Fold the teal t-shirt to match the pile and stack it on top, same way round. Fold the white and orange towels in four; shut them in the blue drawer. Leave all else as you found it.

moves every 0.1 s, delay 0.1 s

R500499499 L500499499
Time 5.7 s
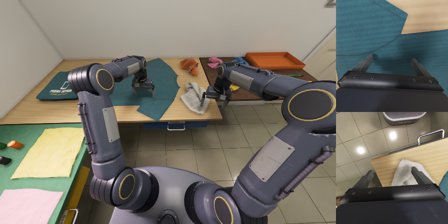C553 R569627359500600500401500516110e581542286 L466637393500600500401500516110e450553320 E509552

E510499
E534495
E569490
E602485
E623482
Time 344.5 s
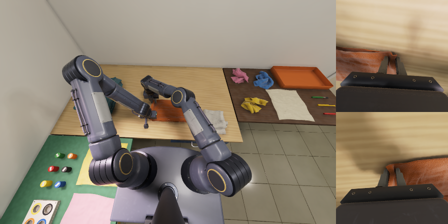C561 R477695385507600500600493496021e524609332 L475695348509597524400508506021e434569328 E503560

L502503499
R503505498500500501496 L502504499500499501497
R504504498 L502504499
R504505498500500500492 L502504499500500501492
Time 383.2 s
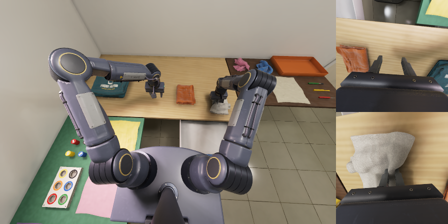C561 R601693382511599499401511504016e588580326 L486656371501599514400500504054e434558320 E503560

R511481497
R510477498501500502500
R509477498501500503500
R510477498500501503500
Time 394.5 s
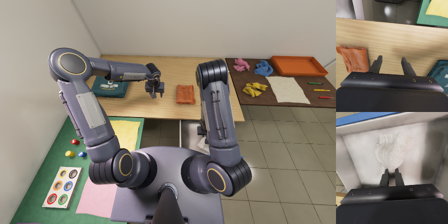C561 R572702317521598499402521504015e541570326 L486656371500599514400500504054e433558320 E503560

R483508500499500497500
R483508500500500498500
R483508500
R484508500
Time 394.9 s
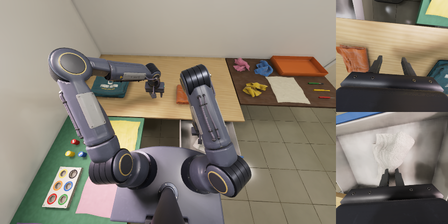C561 R565706317525597498403525504015e528574324 L486656371501599514400500504054e434558320 E503560

R485509500
R484509500
R485509500
R486508500
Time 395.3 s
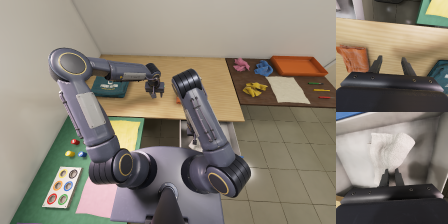C561 R558710317525597498403525504015e522578323 L486656371501599514400500504054e434558320 E503560

R487508500
R488508500
R490507500
R491506499
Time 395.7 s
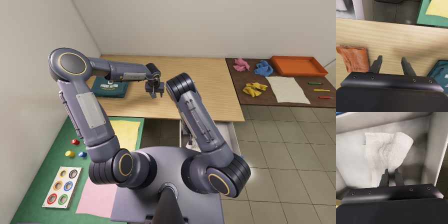C561 R553714318525597499403525504015e517582322 L486656371501599514400500504054e434558320 E503560

R491505499
R492505500
R493504500500500499500
R494503500
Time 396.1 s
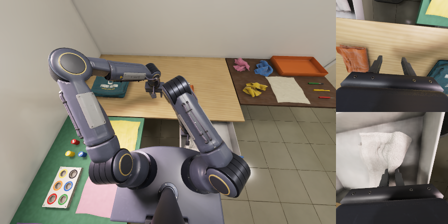C561 R549716318525597499403525504015e514584321 L486656371501599514400500504054e434558320 E503560

hold
R499500499
hold
hold
hold
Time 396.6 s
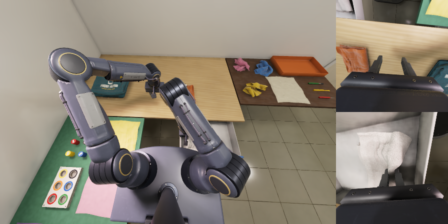C561 R547717318526597498404526504015e511585320 L486656371501599514400500504054e434558320 E503560

hold
R501500500
R502500500
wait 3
R500499500500500500510
R499499500500500500516
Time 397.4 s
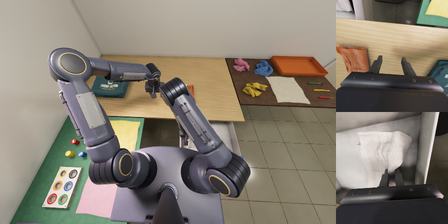C561 R547717318526597498404526504015e512585320 L486656371501599514400500504054e434558320 E503560

hold
R499500499
hold
R500500499500500500515
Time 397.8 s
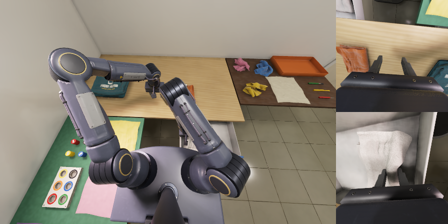C561 R547717318526597498404526504031e512585320 L486656371501599514400500504054e434558320 E503560

hold
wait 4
R500499499
R499496499
R498492499
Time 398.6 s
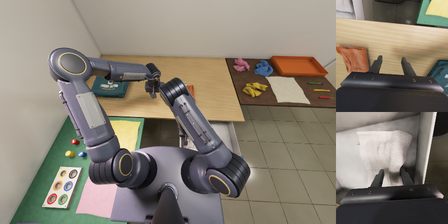C561 R547717318526597498404526504046e511585320 L486656371501599514400500504054e434558320 E503560

R497487499
R497483500
R496480500
R497479499
